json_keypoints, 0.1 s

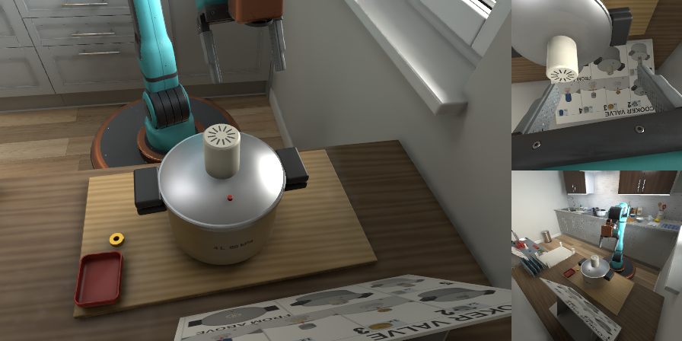R 636 -20 305, 56 -7 -83, 12 99 0, 95. Camera 1046 -265 614, -55 37 -75, 50 86 6
{"arm": {"points": [568.9, -11.9, 403.9, 629.5, -77.0, 304.9, 642.7, 37.3, 304.7]}}

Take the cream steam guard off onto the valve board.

{"arm": {"points": [576.8, -67.0, 371.5, 648.6, -135.7, 283.0, 665.4, -21.9, 283.1]}}
